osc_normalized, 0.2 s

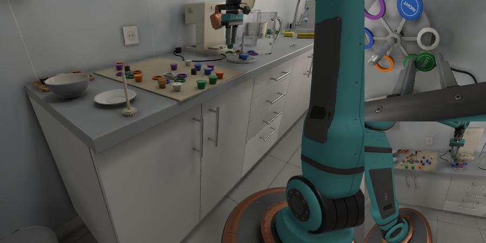R 575 -467 944, 0 1 -100, 17 99 1, 33. Camera 109 511 1085, 55 -69 -47, -79 -61 -3

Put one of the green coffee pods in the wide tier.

[0.039, -0.092, -0.027, 0.000, 0.000, 0.000, 0.46]
